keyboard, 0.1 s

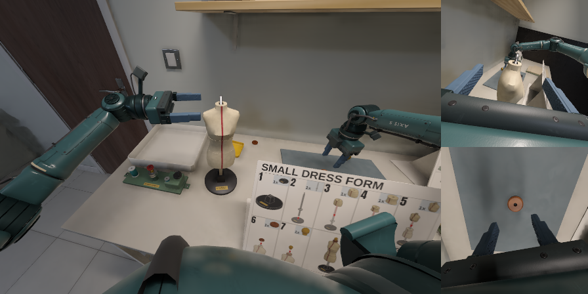R 465 445 431, 0 100 1, 11 1 -99, 60. L -67 186 389, 100 1 9, 9 1 -100, 110. Base. Head -16 41. Camera 546, 0 66 75, 100 0 0

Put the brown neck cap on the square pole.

R> d2 f9
